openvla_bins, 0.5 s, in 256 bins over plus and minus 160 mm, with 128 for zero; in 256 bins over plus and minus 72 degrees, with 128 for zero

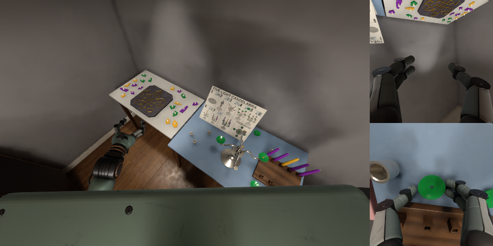R 571 482 767, -1 53 85, -92 -34 20, 57, tips 0 -38 146, 12 36 147, -12 35 147. L -252 -2 602, 6 -68 73, -98 -18 -9, 68, tips 0 43 146, 12 -41 147, -12 -42 147. Base. Camera 1683, 0 -54 -84

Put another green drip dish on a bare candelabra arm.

128 128 128 128 128 128 71 128 134 126 128 122 127 128 122 127 128 128 128 128 128 128 137 128 128 128 128 128 128 128 128 128 128 128 128
